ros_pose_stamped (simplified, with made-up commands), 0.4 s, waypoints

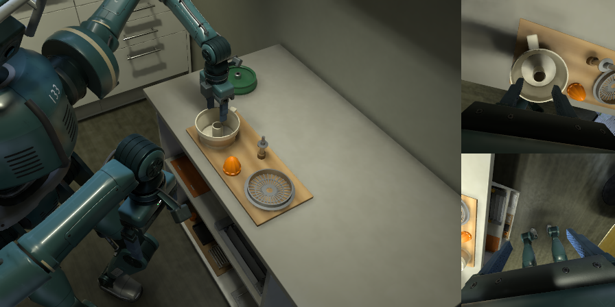R 414 -42 243, 0 0 -100, 0 -100 0, 110. L 295 441 117, 1 0 -100, 87 -49 1, 58. Base. Camera 722 -364 933, -28 61 -74, 89 45 2
right_pose: {position: {x: 0.4145, y: -0.0422, z: 0.2433}, orientation: {x: 1.000, y: 0.000, z: 0.000, w: 0.000}}
right_gripper: {position: 0.1100}
left_pose: {position: {x: 0.2948, y: 0.4408, z: 0.1175}, orientation: {x: 0.862, y: 0.507, z: 0.003, w: 0.002}}
left_gripper: {position: 0.0577}
base: {forward: 0.0000, left: 0.0000, turn_left: 0.000}

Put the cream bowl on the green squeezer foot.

right_pose: {position: {x: 0.4144, y: -0.0422, z: 0.2433}, orientation: {x: 1.000, y: 0.000, z: 0.000, w: 0.000}}
left_pose: {position: {x: 0.2975, y: 0.4411, z: 0.0476}, orientation: {x: 0.863, y: 0.506, z: 0.003, w: 0.002}}
left_gripper: {position: 0.0477}
base: {forward: -0.0001, left: 0.0000, turn_left: 0.000}
